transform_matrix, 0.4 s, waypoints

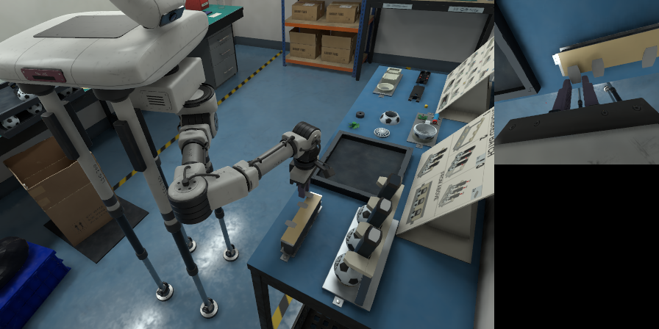R 586 -37 898, 0 0 -100, -25 -97 0, 21. Base. Camera 689 -716 1631, -29 69 -66, 95 31 -10
matrix: 0.969 -0.248 -0.003 0.586 -0.248 -0.969 0.004 -0.037 -0.004 -0.003 -1.000 0.898; gripper: 0.021
base: 0.000 0.000 0.000

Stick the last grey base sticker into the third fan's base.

matrix: 0.819 -0.571 -0.043 0.640 -0.572 -0.820 0.006 -0.051 -0.039 0.020 -0.999 0.990; gripper: 0.019
